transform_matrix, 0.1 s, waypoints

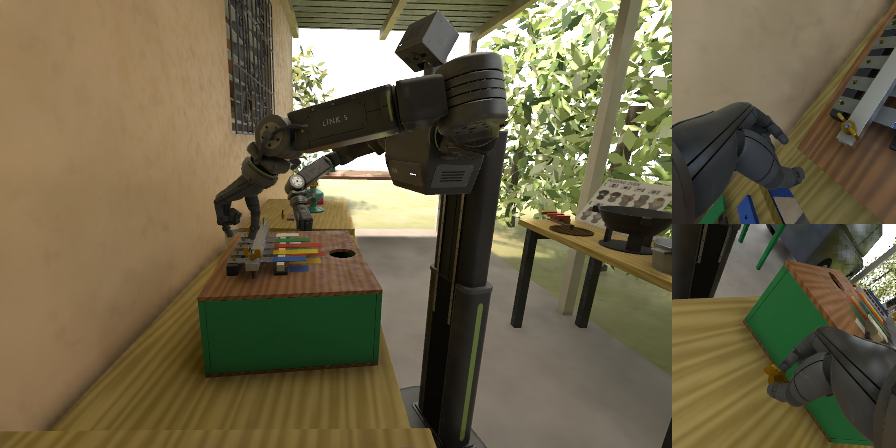R 358 -296 967, 0 -1 -100, -16 99 -1, 7, tips 13 25 105, 13 52 105, 6 38 55, -8 35 49, -18 34 44. L 594 240 1143, 0 0 -100, -87 49 0, 21, tips 13 -15 104, 13 -61 105, 5 -37 62, -8 -34 55, -18 -33 50. Base. Camera 587 861 1318, -27 -93 -25, -96 28 2
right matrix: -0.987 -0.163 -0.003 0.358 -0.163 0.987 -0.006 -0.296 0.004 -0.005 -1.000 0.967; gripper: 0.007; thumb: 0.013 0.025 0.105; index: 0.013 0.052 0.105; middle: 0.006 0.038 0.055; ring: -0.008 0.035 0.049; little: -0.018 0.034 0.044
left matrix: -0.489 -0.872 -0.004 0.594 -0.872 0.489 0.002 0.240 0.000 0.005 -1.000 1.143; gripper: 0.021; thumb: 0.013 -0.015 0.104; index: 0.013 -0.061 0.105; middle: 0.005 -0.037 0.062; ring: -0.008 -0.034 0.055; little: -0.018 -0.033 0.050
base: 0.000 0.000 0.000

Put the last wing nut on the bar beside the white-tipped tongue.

right matrix: -0.992 0.126 0.003 0.366 0.126 0.992 -0.003 -0.289 -0.003 -0.002 -1.000 1.009; gripper: 0.000; thumb: 0.013 0.032 0.103; index: 0.014 0.046 0.104
left matrix: -0.210 -0.978 0.000 0.601 -0.978 0.210 -0.005 0.216 0.005 -0.001 -1.000 1.138; gripper: 0.023; index: 0.013 -0.064 0.105; ring: -0.008 -0.033 0.055
